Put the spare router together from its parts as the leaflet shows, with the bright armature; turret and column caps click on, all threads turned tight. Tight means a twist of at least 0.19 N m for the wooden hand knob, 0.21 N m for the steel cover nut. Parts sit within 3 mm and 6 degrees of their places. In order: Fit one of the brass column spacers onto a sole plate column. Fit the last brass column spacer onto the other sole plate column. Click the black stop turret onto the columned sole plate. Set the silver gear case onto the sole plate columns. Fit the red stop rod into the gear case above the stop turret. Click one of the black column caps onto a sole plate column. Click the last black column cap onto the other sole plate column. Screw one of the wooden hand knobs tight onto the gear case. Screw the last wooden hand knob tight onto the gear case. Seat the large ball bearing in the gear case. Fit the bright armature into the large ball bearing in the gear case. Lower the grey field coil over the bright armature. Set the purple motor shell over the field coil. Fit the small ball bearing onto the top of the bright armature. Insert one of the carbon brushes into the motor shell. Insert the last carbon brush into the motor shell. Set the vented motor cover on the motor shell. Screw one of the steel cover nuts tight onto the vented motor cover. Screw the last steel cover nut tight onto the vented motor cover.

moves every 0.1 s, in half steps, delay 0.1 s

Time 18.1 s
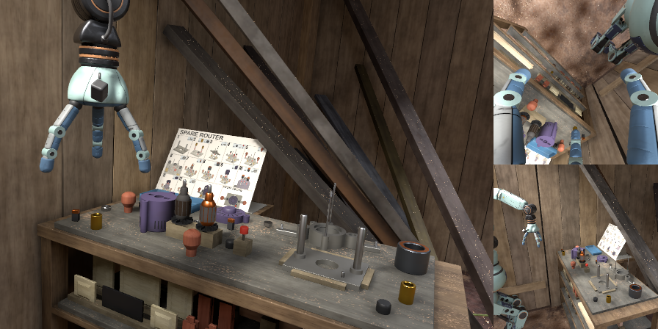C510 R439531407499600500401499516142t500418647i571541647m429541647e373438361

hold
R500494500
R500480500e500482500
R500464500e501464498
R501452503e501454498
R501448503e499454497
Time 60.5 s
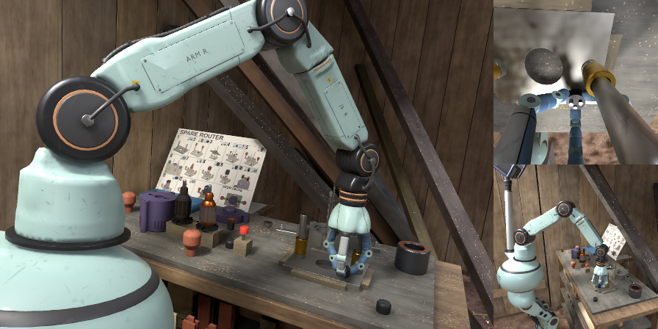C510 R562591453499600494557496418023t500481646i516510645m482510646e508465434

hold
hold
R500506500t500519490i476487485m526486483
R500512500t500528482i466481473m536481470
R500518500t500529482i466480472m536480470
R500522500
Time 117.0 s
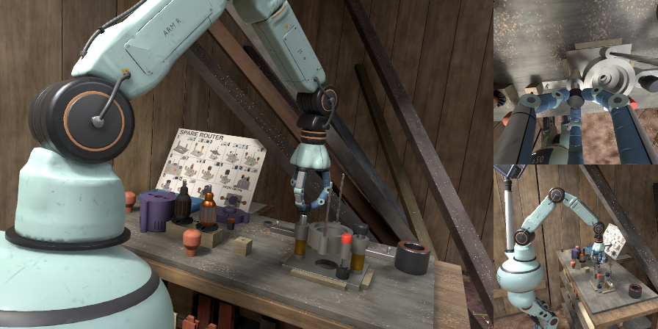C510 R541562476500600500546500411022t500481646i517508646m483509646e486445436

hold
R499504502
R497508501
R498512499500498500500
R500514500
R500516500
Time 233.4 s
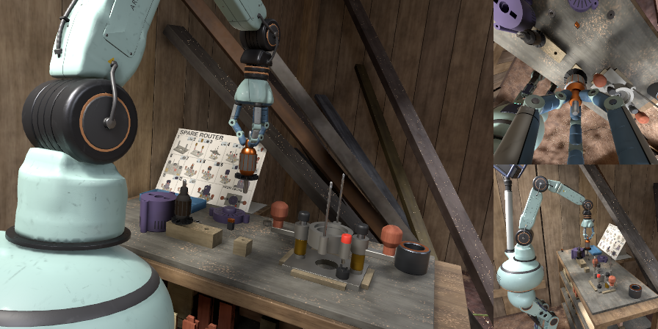C510 R507527486499600500596501471014t500485646i512508647m487508646e459427424

R601494464498504499500
R602494462
R600496461501504498500
R600504461
R598514462499502497500
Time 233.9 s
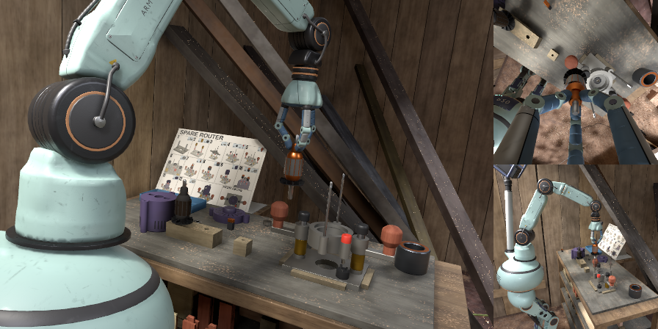C510 R534526476499600500595501467014t500485646i512508647m487508646e471432426

R586532467499502497500
R569548474499504497500
R544558484
R522560491
R506548496
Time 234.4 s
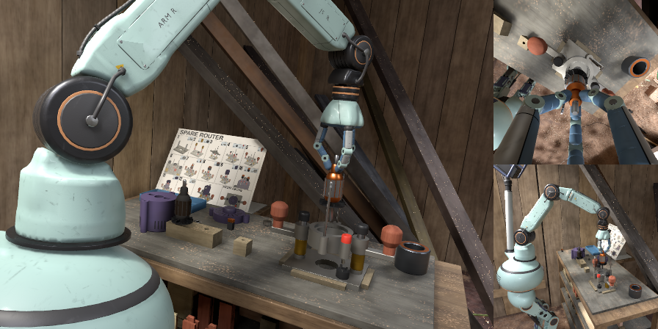C510 R555537469499600500594500465014t500485646i512508647m487508646e486440429

R500530500
R497512501
hold
hold
hold
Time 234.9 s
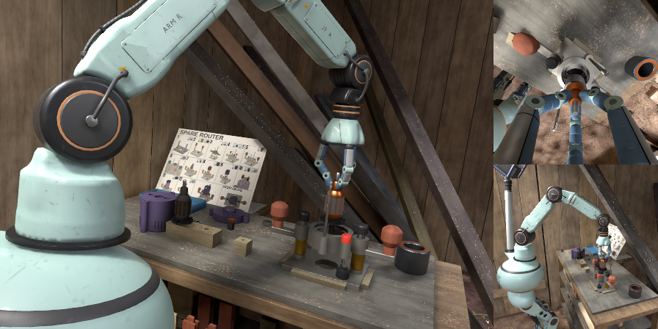C510 R556545468500600500594500465014t500485646i512507647m487508646e489443430

hold
R501498498504502502500
R501500498505502503500
R501504498
R500508500
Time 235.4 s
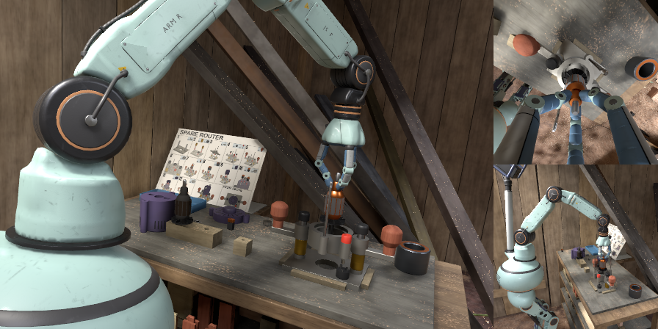C510 R556546468499600502593502464014t500485646i512507647m487508646e489443430

R500508500
R498508499
hold
hold
hold
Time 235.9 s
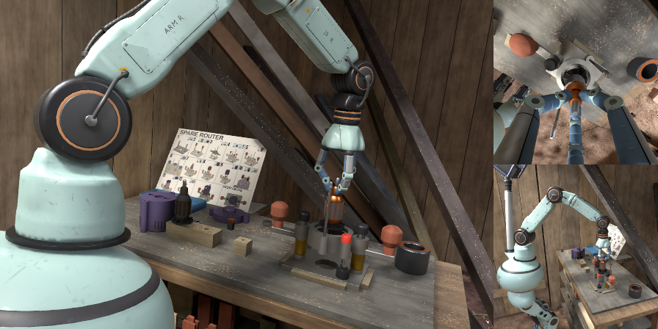C510 R556548468499600502593502464014t500485646i512507647m487508646e490444430

R500498500
R500502500
R500510500
R500518500
R500522500
R498520499
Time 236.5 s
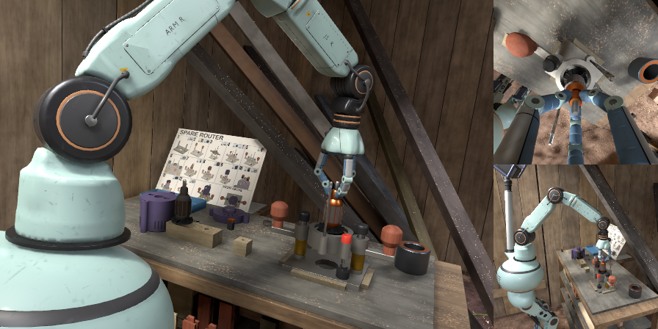C510 R556551468499600502593502464014t500485646i512507647m487508646e491445431

R498514499
R500508500
hold
Ri478484484m521487486
hold
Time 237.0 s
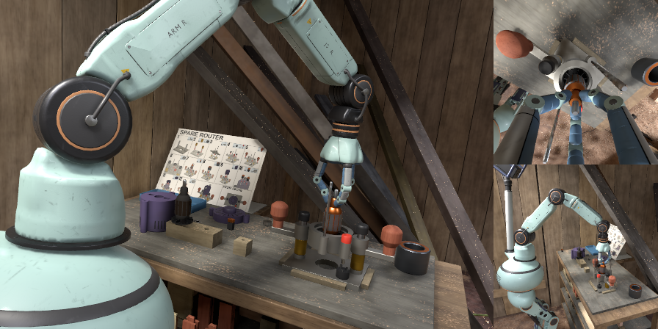C510 R556555468499600502593502464014t500484647i513507647m487507646e492446431

hold
R500502500t500510496i488491493m511493494
Rt500501500i499500500m501500500
R498500499t500498500i502501500m498501500
Rt500496500i503502500m497502500
Rt500494499i506503499m495503499
Ri506503499m495503500
Rt500498500i504502500m497502501
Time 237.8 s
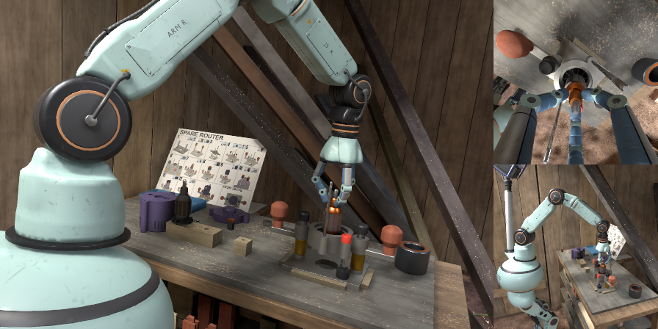C510 R556555468499600502593502464025t500479647i517510647m482510646e492446431

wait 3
Ri499500500
hold
hold
R500490500
R500476500
R500452500
R504434502
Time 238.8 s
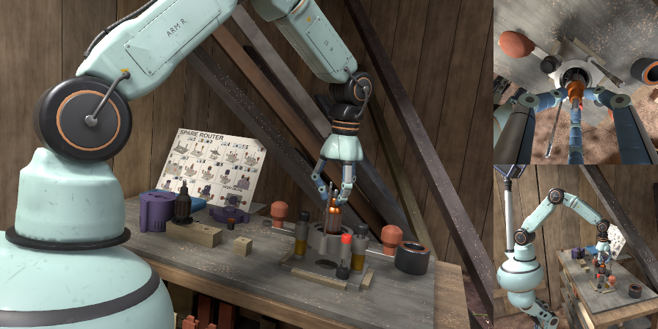C510 R556552468499600502593502464029t500478647i519512647m480511647e490444430

R510428507
R523432516500500500500
R545448530
R564468542
R577490552
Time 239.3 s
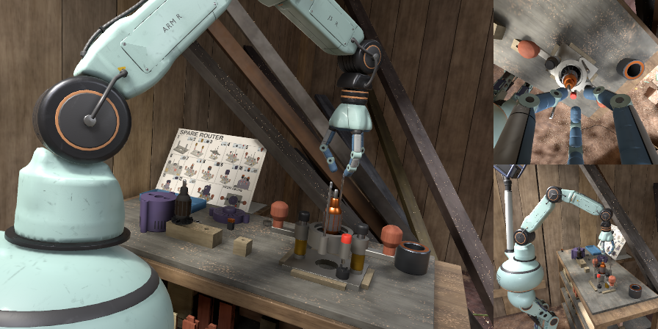C510 R561536472499600502593502464029t500478647i519512647m480511647e491444430

R580508554
R569534549
R556558540
R537582525
R520596514
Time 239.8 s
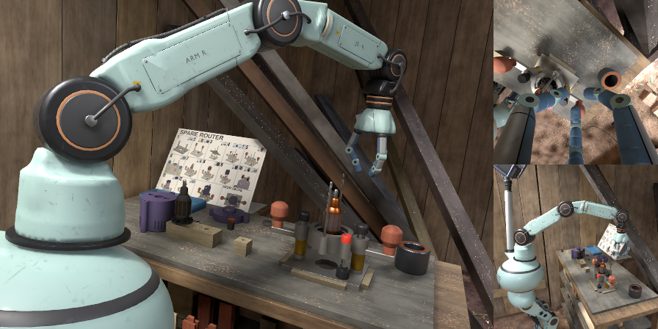C510 R580540485499600502593502464029t500478647i519512647m480511647e507468438

R508602506
R502602501
R500590500501500498500
R500578500
R500554500
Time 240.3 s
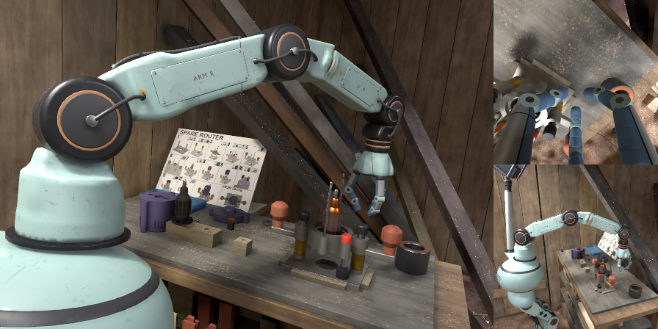C510 R583567487499600502593502464029t500478647i519512647m480511647e512480442

R500534500
R500514500
hold
hold
hold
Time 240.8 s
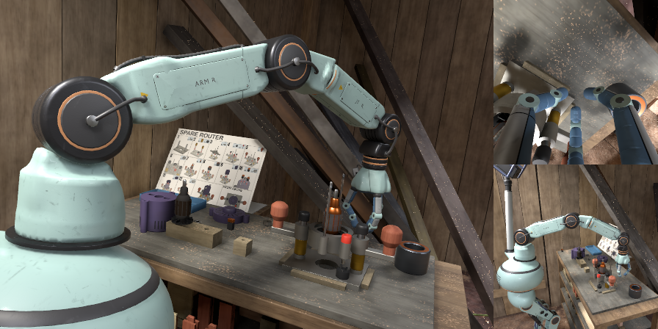C510 R582575487499600502593501464029t500478647i519512647m480511647e513484442

B499496500
B497489500
B494481500
B492474500
B490469500
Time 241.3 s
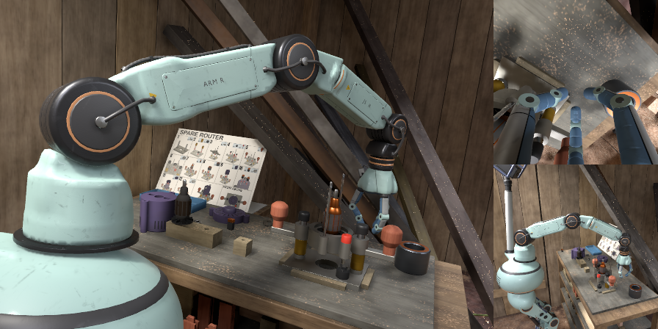C510 R588575484500600502593501464029t500478647i519512647m480511647e517484440

B490468500
B490469500
B491472500
B493476500
B495482500
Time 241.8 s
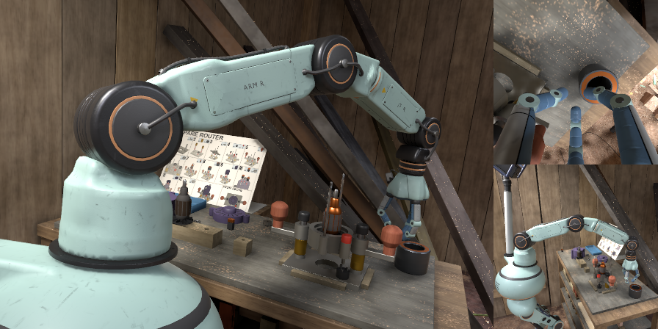C510 R603575476499600502593501464029t500478647i519512647m480511647e532484433

B497490500
hold
hold
hold
hold
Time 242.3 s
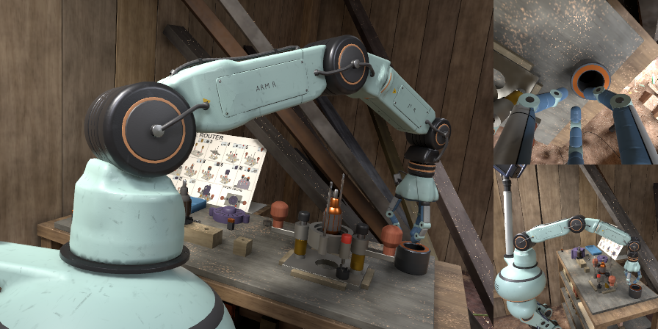C510 R606575475499600502593501464029t500478647i519512647m480511647e537484430

hold
hold
R500500500
hold
hold
R506494505
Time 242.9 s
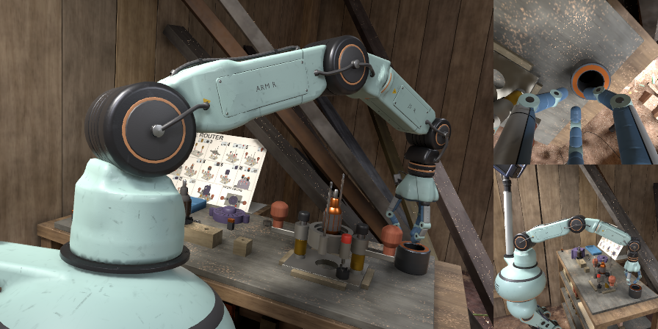C510 R607575475499600502593501464029t500478647i519512647m480511647e537484430

R513492509
R527502518502500501500
R534516522t500495500i505502500m496502500
R525524517t500483500i515508500m485508500
R510524507t500472500i525514500m476514500
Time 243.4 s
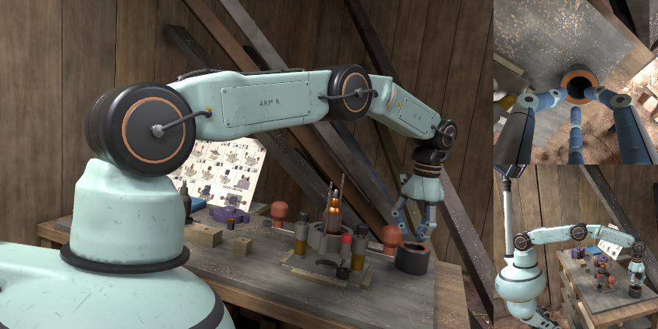C510 R613577479499600503593502464040t500471647i524514647m476514647e541499431

R502512501t500477500m479512500
R500504500m487508499
hold
hold
hold
hold
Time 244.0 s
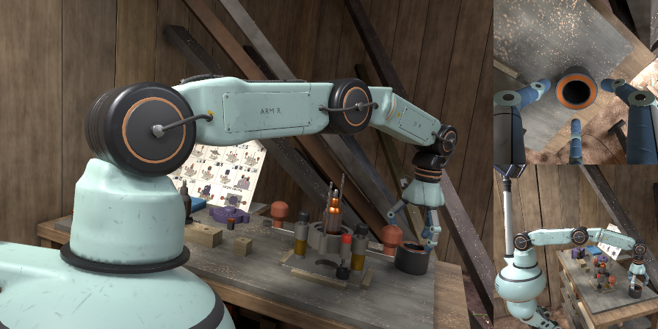C510 R613579479499600503593502464087t500448647i545526647m455526647e541501431

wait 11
R502508501
R502518501
R502530501502500501500
R502536501
R503534499
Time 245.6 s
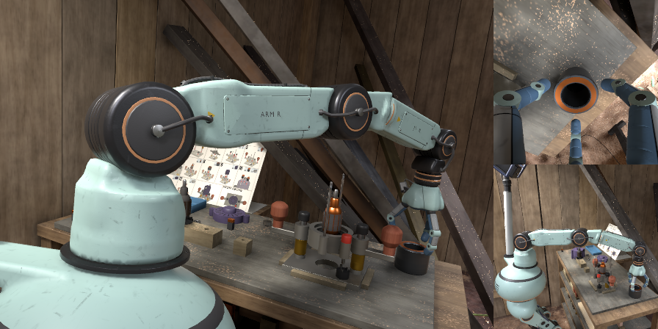C510 R613583479498600504593503464088t500448647i545526647m455526647e542506431

R500524500499498502500
hold
R500504500500500500500
hold
hold
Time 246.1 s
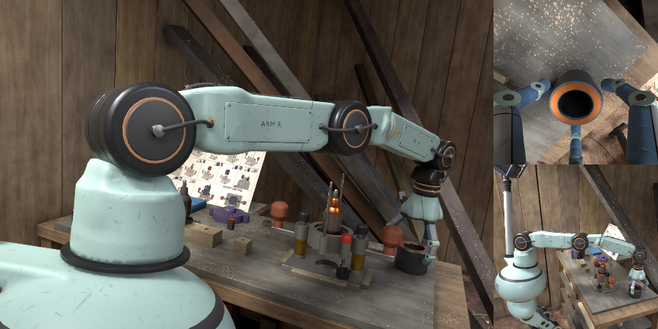C510 R613587479498600503594503465088t500448647i545526647m455526647e543511431

Rt500505500i495497500m505497500
Rt500511500i490494500m510494500
Rt500512500i490494500m510494500
Rt500502499i497498499m503498499
Rt500512497i484491496m515491497
Rt500523493i471483489m529483490
Rt500529491i464479485m535480486
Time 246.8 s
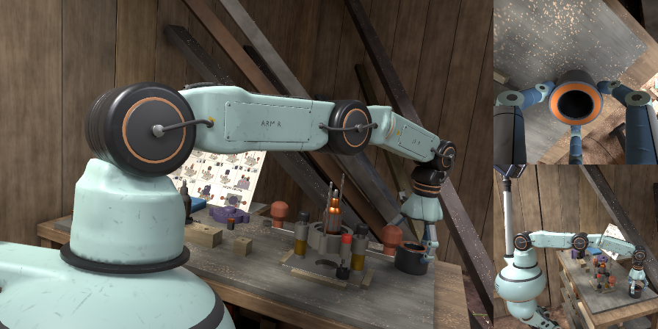C510 R613588479498600503594503465072t500456646i538522646m462522646e543511431

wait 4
R501496498
hold
hold
hold
R500484500
R500470500
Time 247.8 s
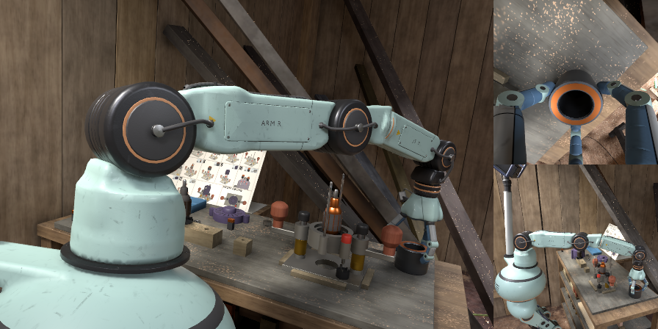C510 R613588479498600503594503465071t500456646i538522646m463522646e543510431

R500442500i466478485
R498414499500498500500
R496392500
R488390496500496500500
R471394494
